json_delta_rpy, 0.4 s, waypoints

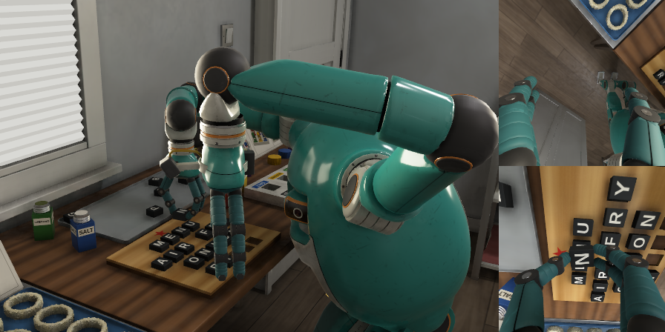R 399 -121 81, 1 0 -100, -85 53 0, 31, tips 0 -24 145, 12 24 147, -12 24 146. L 372 403 257, 0 0 -100, 0 -100 0, 126, tips 0 75 145, 12 -74 147, -12 -74 147. Base. Camera 464 1080 606, -18 -93 -32, -98 18 2

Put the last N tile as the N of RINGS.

{"right": {"position": {"x": -85.1, "y": 86.2, "z": -2.0}, "rotation": {"roll": -0.1, "pitch": 0.6, "yaw": -5.7}, "grip": 0.13, "thumb": {"thumb_x": 0.0, "thumb_y": 9.7, "thumb_z": -2.8}, "index": {"index_x": 0.0, "index_y": -8.8, "index_z": -2.1}, "middle": {"middle_x": 0.0, "middle_y": -7.8, "middle_z": -1.9}}, "left": {"position": {"x": -0.1, "y": 0.0, "z": 0.1}}, "base": {"forward": -0.1, "left": -0.1, "turn_left": 0.0}}
